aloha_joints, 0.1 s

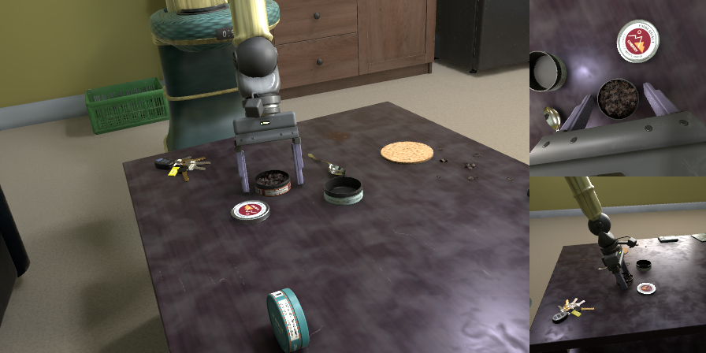R joints -6 64 -5 95 4 1 8, 648 9 15, 35 -5 -94, -13 -99 0, 88. Torso joints 357. Camera 1437 -159 419, -88 17 -44, 24 96 -11
[-0.098, 1.112, -0.086, 1.666, 0.067, 0.013, 0.140, 0.80, 0.357]

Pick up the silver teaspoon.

[-0.100, 1.094, -0.087, 1.683, 0.068, 0.015, 0.140, 0.80, 0.357]
